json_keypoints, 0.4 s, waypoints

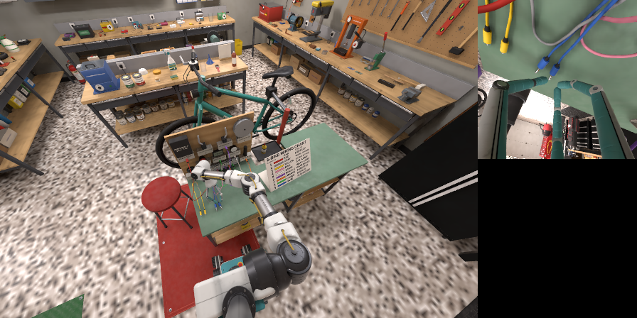R 480 -22 58, -52 -19 -83, 18 -98 11, 15, tips 0 -28 199, 6 3 200, -6 4 200. Base. Camera 13 -25 1165, 57 -17 -80, -30 -95 -1
{"arm": {"points": [542.6, 0.6, 158.4, 477.0, -4.6, 56.5, 483.4, -39.2, 60.3], "thumb": [0.0, -28.4, 199.2], "index": [6.0, 3.4, 199.9], "middle": [-6.0, 3.5, 199.7]}, "base": [0.0, 0.0, 0.000]}

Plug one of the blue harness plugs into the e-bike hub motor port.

{"arm": {"points": [546.8, 2.7, 150.7, 480.5, -3.2, 49.4, 487.1, -37.2, 53.0], "index": [5.3, 3.2, 199.7], "middle": [-5.3, 3.7, 199.4]}}
